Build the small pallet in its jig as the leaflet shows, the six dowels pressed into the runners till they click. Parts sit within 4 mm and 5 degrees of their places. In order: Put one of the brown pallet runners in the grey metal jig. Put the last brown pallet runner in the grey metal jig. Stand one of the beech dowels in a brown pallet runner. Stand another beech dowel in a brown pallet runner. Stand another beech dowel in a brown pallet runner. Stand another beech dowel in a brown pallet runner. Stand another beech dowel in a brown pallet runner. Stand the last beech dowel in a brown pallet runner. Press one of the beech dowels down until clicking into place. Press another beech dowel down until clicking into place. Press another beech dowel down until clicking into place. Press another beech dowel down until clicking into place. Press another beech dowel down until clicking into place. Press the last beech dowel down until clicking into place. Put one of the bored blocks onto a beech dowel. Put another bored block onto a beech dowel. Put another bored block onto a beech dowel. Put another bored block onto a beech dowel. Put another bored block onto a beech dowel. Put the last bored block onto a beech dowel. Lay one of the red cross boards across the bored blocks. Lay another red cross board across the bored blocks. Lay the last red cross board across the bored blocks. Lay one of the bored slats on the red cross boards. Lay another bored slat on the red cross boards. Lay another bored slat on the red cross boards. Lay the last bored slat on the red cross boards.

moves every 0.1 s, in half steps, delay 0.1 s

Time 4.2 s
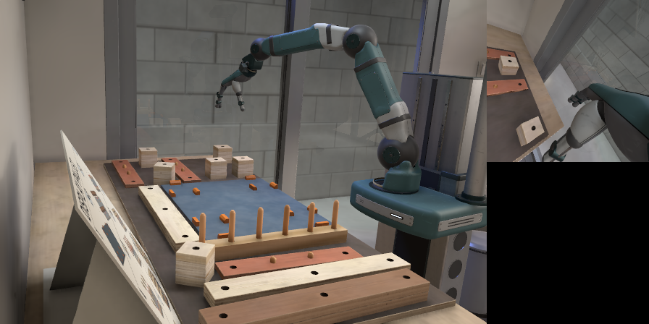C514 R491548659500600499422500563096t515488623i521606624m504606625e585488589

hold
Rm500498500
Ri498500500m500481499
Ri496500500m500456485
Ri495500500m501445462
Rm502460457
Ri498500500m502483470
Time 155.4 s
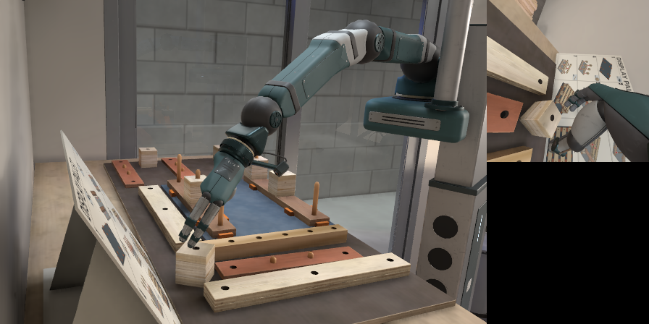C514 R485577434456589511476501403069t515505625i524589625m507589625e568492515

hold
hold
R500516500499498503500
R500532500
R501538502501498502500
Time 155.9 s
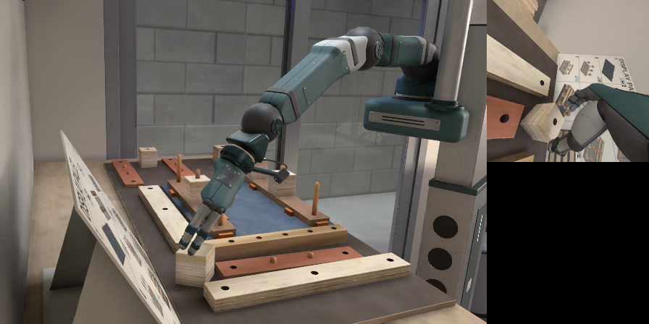C514 R485580433455589510477500403069t515505625i524589625m507589625e568495514

R500530500
R500524500
R501520502
R500512500
hold
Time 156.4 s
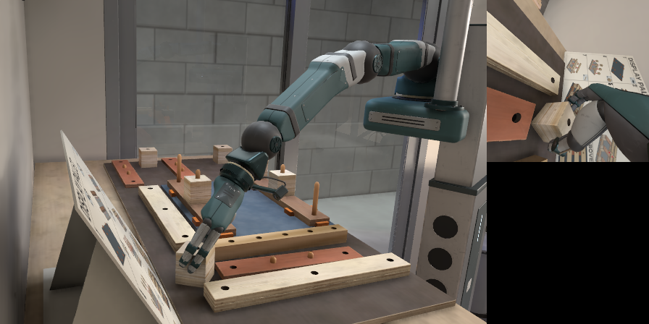C514 R485587433454588510478500402069t515505625i524589625m507589625e568502514

hold
hold
Rt500504500i500495500m500495500
hold
Rt500504500i500495500m500495500
Rt500504500i500495500m500495500
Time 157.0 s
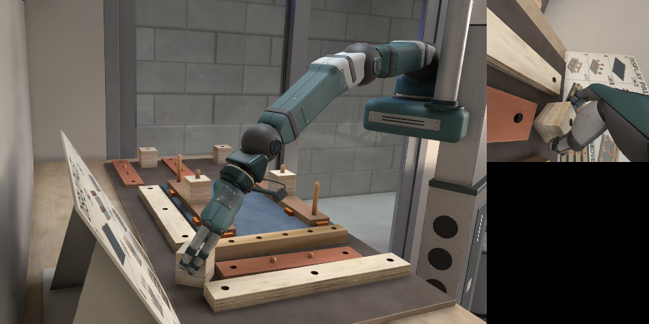C514 R485588433454588510478500402063t515507625i524585625m507585625e568503514

Rt500504500i500495500m500495500
Rt500504500i500495500m500495500
Rt500504500i500495500m500495500
Rt500499500i500499500m500499500
Rt500505500i500498500m500498500
Rt501511499i500496499m500496499
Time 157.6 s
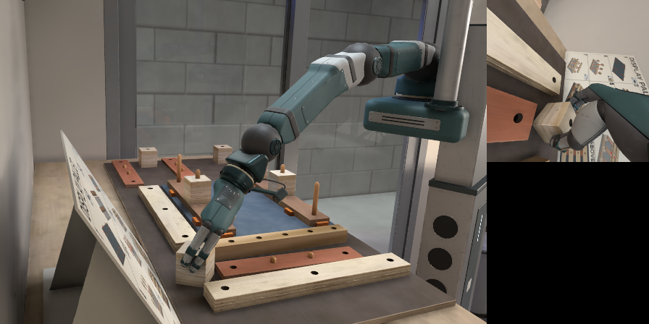C514 R485588433454588510478500402051t515512625i524578625m507578625e568503514

Rt501516498i499494499m500494498
Ri499494499
R500486500t501515498i499491499m499492498
R501462502
R503438512t500515498
R506422529498502501500
R509420553500506500500
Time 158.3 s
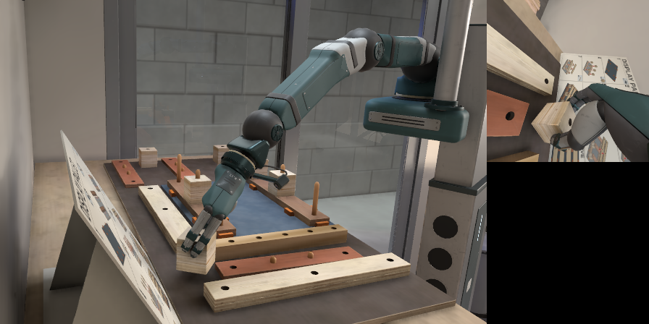C514 R485580435454588510478500402050t515513624i524578625m506578625e568495514

R512428577502508499500
R514438592502508499500
R516442598502510499500
R516444598502510499500
R514446599502510499500
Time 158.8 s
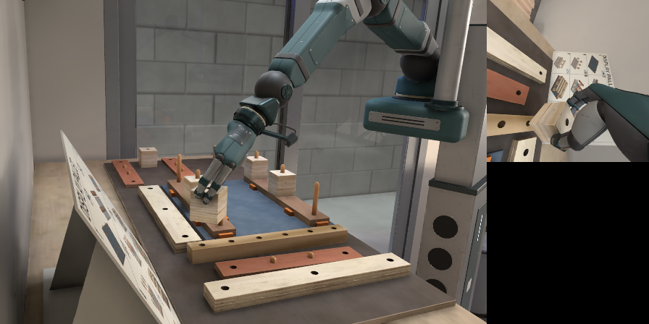C514 R489562455454588513471499404050t515513624i524578625m506578625e570464523

R513454602502512499500
R513466602501512497500
R512486589501510497500
R508508566502508499500
R502518538
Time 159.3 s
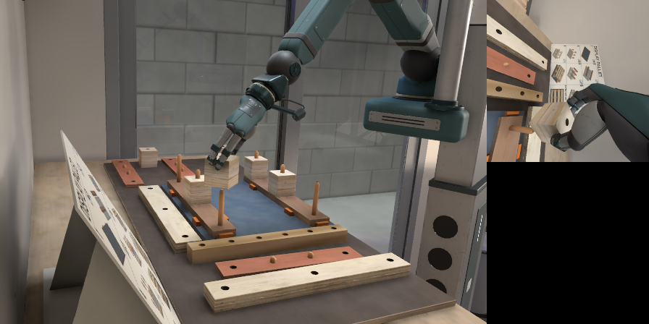C514 R493554479456588517463499407050t515513624i524578625m506578625e575446535

R499512517502502499500
hold
hold
hold
R499510503501502497500
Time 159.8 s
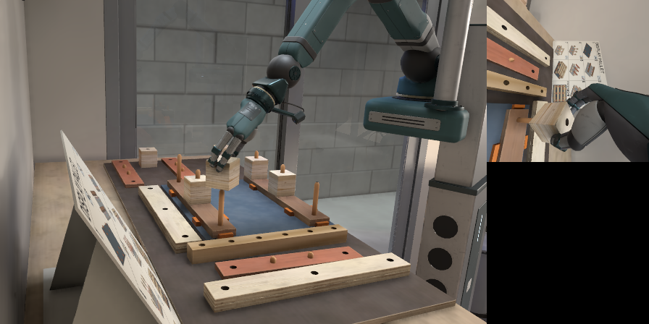C514 R493556482457588518462500408050t515513624i524578625m506578625e574445537

R499520506
R498526504
R498528501
R500538500
R500550500
